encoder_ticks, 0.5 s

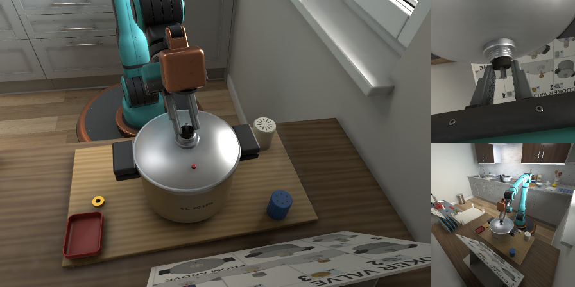R joints 9 -12 111 0 35 0, 687 -94 209, 71 -10 -70, 15 99 0, 24. Camera 1046 -265 614, -55 37 -75, 50 86 6
2146,1914,3313,2053,2443,2043,24

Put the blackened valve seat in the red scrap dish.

2179,1919,3251,2083,2501,2000,0
